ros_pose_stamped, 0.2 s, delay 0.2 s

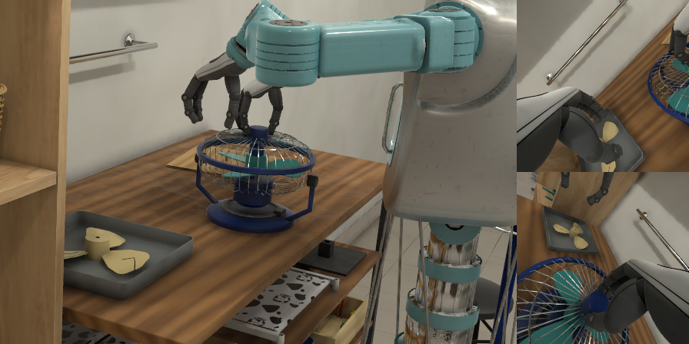R 449 -59 208, 0 0 -100, 85 53 0, 35, tips 15 17 124, 21 68 125, 4 68 125. L 470 174 272, 0 0 -100, -98 18 0, 52, tips 16 -13 124, 21 -80 125, 4 -81 125. Base. Camera -67 1688 642, 27 -92 -28, -95 -30 9
right_pose: {position: {x: 0.4492, y: -0.0591, z: 0.2075}, orientation: {x: 0.483, y: 0.876, z: 0.000, w: 0.002}}
right_gripper: {position: 0.0355}
right_thumb: {thumb_x: 0.0154, thumb_y: 0.0175, thumb_z: 0.1244}
right_index: {index_x: 0.0212, index_y: 0.0682, index_z: 0.1252}
right_middle: {middle_x: 0.0037, middle_y: 0.0677, middle_z: 0.1254}
left_pose: {position: {x: 0.4702, y: 0.1741, z: 0.2718}, orientation: {x: -0.639, y: 0.770, z: 0.001, w: 0.002}}
left_gripper: {position: 0.0521}
left_thumb: {thumb_x: 0.0157, thumb_y: -0.0133, thumb_z: 0.1242}
left_index: {index_x: 0.0207, index_y: -0.0801, index_z: 0.1251}
left_middle: {middle_x: 0.0044, middle_y: -0.0806, middle_z: 0.1255}
base: {forward: 0.0000, left: 0.0000, turn_left: 0.000}

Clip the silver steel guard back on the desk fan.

right_pose: {position: {x: 0.4485, y: -0.0597, z: 0.2170}, orientation: {x: 0.483, y: 0.875, z: -0.001, w: 0.002}}
right_gripper: {position: 0.0411}
right_thumb: {thumb_x: 0.0154, thumb_y: 0.0142, thumb_z: 0.1245}
right_index: {index_x: 0.0213, index_y: 0.0708, index_z: 0.1254}
right_middle: {middle_x: 0.0036, middle_y: 0.0712, middle_z: 0.1257}
left_pose: {position: {x: 0.4699, y: 0.1742, z: 0.2716}, orientation: {x: -0.639, y: 0.769, z: 0.001, w: 0.001}}
left_gripper: {position: 0.0522}
left_thumb: {thumb_x: 0.0160, thumb_y: -0.0132, thumb_z: 0.1242}
left_index: {index_x: 0.0201, index_y: -0.0806, index_z: 0.1251}
left_middle: {middle_x: 0.0044, middle_y: -0.0801, middle_z: 0.1251}
